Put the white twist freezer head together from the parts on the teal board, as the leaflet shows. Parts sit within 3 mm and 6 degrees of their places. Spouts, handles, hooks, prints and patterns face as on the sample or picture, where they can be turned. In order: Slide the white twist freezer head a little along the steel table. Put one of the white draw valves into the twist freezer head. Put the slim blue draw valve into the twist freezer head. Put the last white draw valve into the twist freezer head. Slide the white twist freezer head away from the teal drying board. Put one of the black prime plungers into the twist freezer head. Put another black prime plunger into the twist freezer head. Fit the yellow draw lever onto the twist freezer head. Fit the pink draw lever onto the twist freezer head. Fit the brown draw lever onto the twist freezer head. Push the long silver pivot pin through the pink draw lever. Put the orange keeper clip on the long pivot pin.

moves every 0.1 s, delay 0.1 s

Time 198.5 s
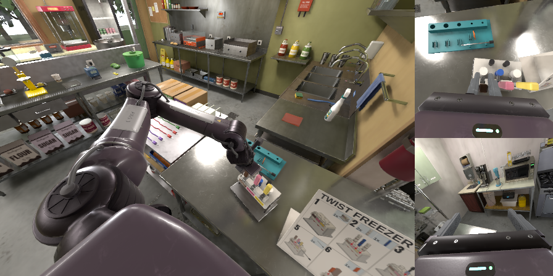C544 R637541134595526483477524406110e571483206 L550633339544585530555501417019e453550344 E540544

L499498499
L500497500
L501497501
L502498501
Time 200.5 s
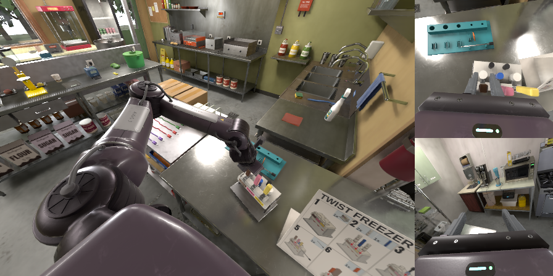C544 R637541134595526483477524406076e570483206 L552633341544585530555501417026e455550344 E540544

R498499499500500500469
R498500499
hold
R500501502500499500500 L497496498
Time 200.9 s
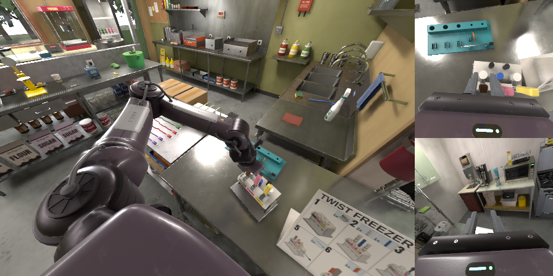C544 R637541134595526483477524406031e571483206 L552633341544585530555501417026e455550344 E540544

R503502508498498500500 L495490497
R506505515497496500500e496499505 L492483495
R509508522496493501500e488496504 L489478493
R512510529494491501500e493499507 L488474492
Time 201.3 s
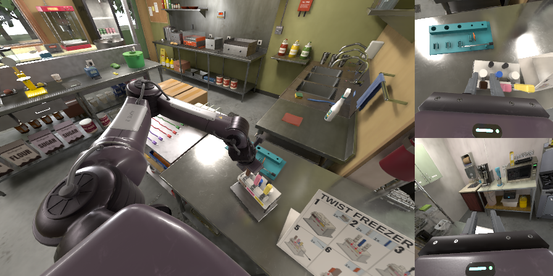C544 R639542138595526486480521404031e570483207 L551629340544585530555501417026e453549344 E540544

R515512535493490501500e502503512 L488471492e491485497
R518514541492489502500 L487470496501500499500
R521516545491487502500 L483469503502500497500
R520516547491486502500 L474474511503500495500
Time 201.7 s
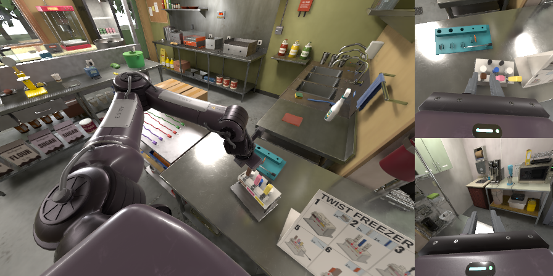C544 R647548155596528499496509400031e571484213 L545616337545584530555501417026e444543342 E540544

R517515548491486502500 L461483518505499492500
R514513549490486502500e504509521 L453488522507499489500
R511512548490485502500 L451486523507499489500
R509511547490485502500e496505517 L453479523506499491500
